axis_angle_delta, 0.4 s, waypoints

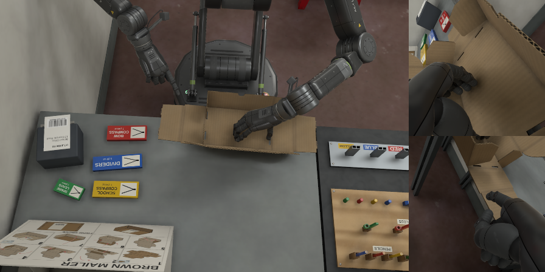R 337 -256 774, 0 0 -100, 79 61 0, 0, tips 26 84 88, 26 137 105, 5 33 98, -9 33 99, -20 34 95. L 524 58 765, 25 -5 -97, 6 100 -4, 86, tips 12 4 124, 19 -97 125, 4 -97 125, -12 -98 122, -28 -97 106. Base. Camera 1062 -107 1920, -41 1 -91, -4 100 3

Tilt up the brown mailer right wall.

right position: -1.4 0.9 -4.3; rotation: -0.02 -0.04 -1.00 6.7; thumb: 0.2 0.0 -0.1; index: 0.1 0.7 -0.8; middle: 0.0 -0.6 -1.5; ring: 0.1 -1.0 -1.8; little: 0.6 -0.5 -0.9
left position: -0.2 0.1 -1.0; rotation: 0.89 0.45 0.06 1.3; gripper: 8.4; thumb: 0.3 -0.1 0.1; index: 0.2 0.1 0.0; middle: 0.0 0.0 0.0; ring: 0.0 0.0 0.0; little: 0.0 -0.1 -0.1
base: 0.0 0.0 0.0
